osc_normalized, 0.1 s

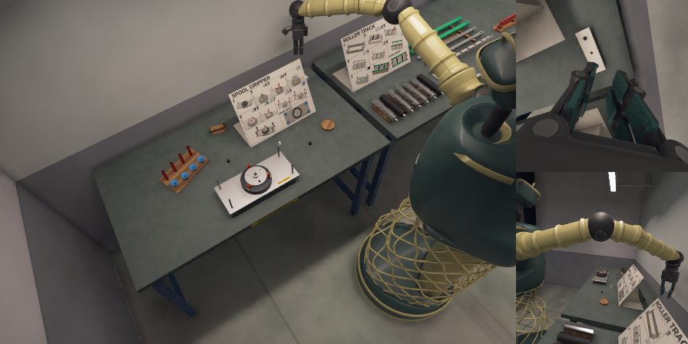R 946 -541 1059, 0 0 -100, 37 -93 0, 26. Base. Camera 266 916 2289, 34 -44 -83, -88 -47 -11

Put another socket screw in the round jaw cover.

[0.028, 0.062, -0.133, -0.003, 0.001, -0.029, 0.54, 0.000, 0.000, 0.000]
